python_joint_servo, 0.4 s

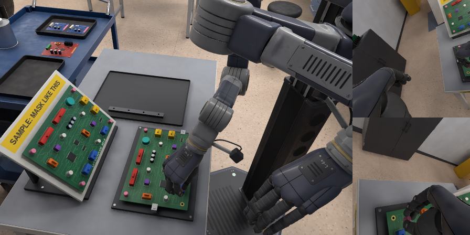R joints -62 30 12 75 -24 -72 29, 429 182 84, 0 -1 -100, 93 37 -1, 5, tips 15 36 124, 24 55 125, 6 57 125, -10 41 61, -21 40 55. L joints -10 104 84 127 -72 -102 -114, 328 384 307, 0 0 -100, -100 0 0, 96, tips 15 12 123, 21 -106 124, 4 -106 125, -13 -107 122, -28 -104 102. Torso joints 708. Base. Camera 596 540 751, -26 -66 -70, -94 33 4
right.servo_j([-1.077, 0.528, 0.214, 1.305, -0.415, -1.254, 0.499])
right.gripper.move(0.005)
right.move_thumb(0.015, 0.036, 0.124)
right.move_index(0.024, 0.055, 0.125)
right.move_middle(0.006, 0.057, 0.125)
right.move_ring(-0.010, 0.041, 0.061)
right.move_little(-0.021, 0.040, 0.055)
left.servo_j([-0.183, 1.823, 1.464, 2.211, -1.251, -1.785, -1.988])
left.gripper.move(0.096)
left.move_thumb(0.015, 0.012, 0.123)
left.move_index(0.021, -0.106, 0.124)
left.move_middle(0.004, -0.106, 0.125)
left.move_ring(-0.013, -0.107, 0.122)
left.move_little(-0.028, -0.104, 0.102)
torso.move(0.708)
base.move(0.000, 0.000, 0.000)

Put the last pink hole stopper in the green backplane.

right.servo_j([-1.083, 0.535, 0.202, 1.191, -0.426, -1.154, 0.552])
right.gripper.move(0.001)
right.move_thumb(0.015, 0.040, 0.123)
right.move_index(0.023, 0.053, 0.125)
right.move_middle(0.006, 0.054, 0.124)
